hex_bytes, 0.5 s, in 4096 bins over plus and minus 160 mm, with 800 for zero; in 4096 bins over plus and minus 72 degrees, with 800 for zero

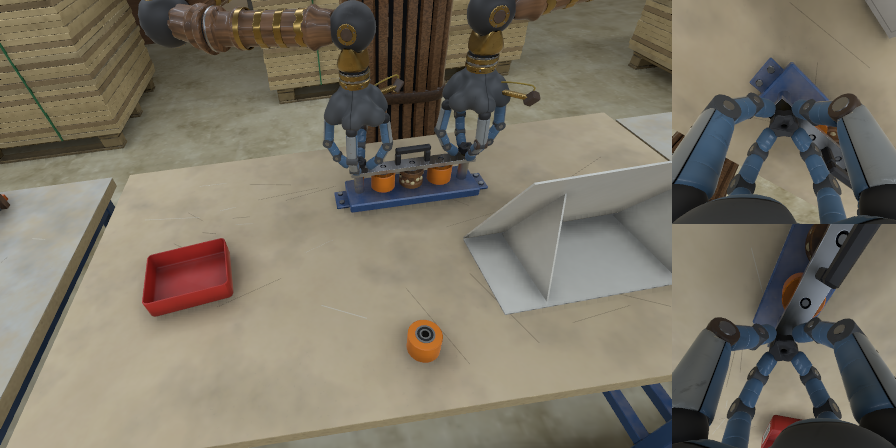R 12 501 722, 0 100 0, -20 0 -98, 34, tips 0 -27 179, 27 0 179, 0 27 179, -27 0 179. L 260 501 753, 0 100 0, 9 0 -100, 35, tips 0 27 180, 28 0 179, 0 -27 179, -27 0 179. Base. Camera 612, -5 69 72, 100 8 0

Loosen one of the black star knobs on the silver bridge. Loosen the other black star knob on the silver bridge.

7FD7FE8017FF80469BEEB8008D77AF6E580077E8066DE7849188007887FD7FE7F87FD80369AEF38006A576C64080872580A9AD71C9AA80971D800800800
